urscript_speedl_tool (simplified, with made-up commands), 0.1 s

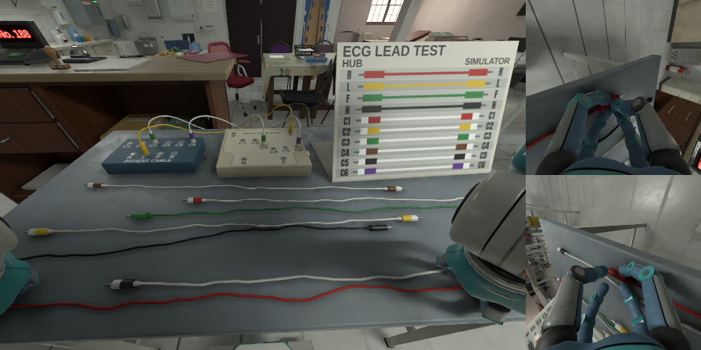R 320 278 87, 60 79 10, -67 44 59, 26, tips 0 -19 123, 20 0 123, 0 20 123, -18 0 123. L -372 282 62, -62 78 4, -61 -45 -65, 2, tips 0 4 120, 13 0 121, 0 -11 121, -5 0 122. Base. Head -2 41. Camera 1149, 0 66 75, 100 0 0

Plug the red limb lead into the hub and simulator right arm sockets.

right: speedl(in_tool([0.004, 0.031, -0.128, 0.00, 0.00, 0.00]), a=5)
right: rq_move(196)
right: set_thumb([0.000, 0.000, 0.000])
right: set_index([0.000, 0.000, 0.000])
right: set_middle([0.000, -0.010, -0.002])
right: set_ring([0.000, 0.000, 0.000])
left: speedl(in_tool([0.000, 0.000, 0.000, 0.00, 0.00, 0.00]), a=5)
left: rq_move(255)
left: set_thumb([0.000, 0.000, 0.000])
left: set_index([0.000, 0.000, 0.000])
left: set_middle([0.000, 0.000, 0.000])
left: set_ring([0.000, 0.000, 0.000])
set_base([0.000, 0.000, 0.00])
set_head([0.00, 0.00])
